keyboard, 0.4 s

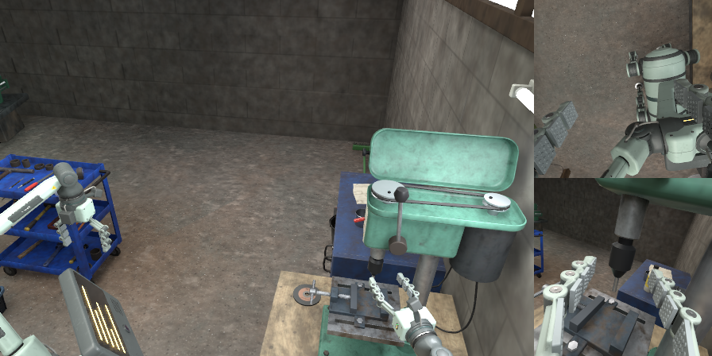R 320 768 763, -19 0 98, 98 0 19, 70. L -531 751 891, 0 100 0, 98 0 -20, 116. Camera 2010, 0 50 86, 100 0 0

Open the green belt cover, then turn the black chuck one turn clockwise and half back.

R> d6 s28
